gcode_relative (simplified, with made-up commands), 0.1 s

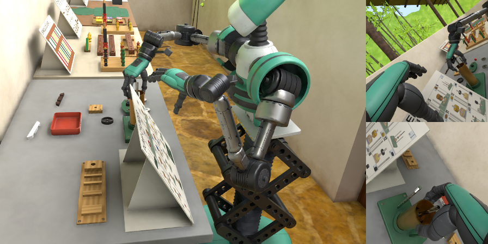R 476 -109 986, -3 2 -100, 81 59 -2, 50, tips 15 15 124, 24 80 125, 7 79 125, -10 43 56, -22 41 51. L 410 206 1118, 31 -52 -80, -41 69 -60, 96, tips 15 12 123, 21 -106 124, 4 -106 125, -13 -107 122, -28 -104 102. Base. Camera 578 1174 1536, -20 -86 -46, -98 19 7

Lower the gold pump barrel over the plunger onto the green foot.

T1 G91 G1 X0.3 Y-0.1 Z-1.8 A0.0 B0.0 C0.0 S35.3
